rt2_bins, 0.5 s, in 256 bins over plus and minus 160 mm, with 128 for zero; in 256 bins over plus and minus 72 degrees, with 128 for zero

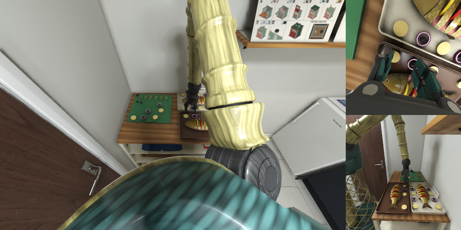R 507 -569 86, 1 0 -100, -57 -82 -1, 56. Base. Head -40 50. Camera 107 -49 790, 49 -41 -77, -65 -76 0

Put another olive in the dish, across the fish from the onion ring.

0 211 179 135 128 128 158 128 128 128 128 128 128
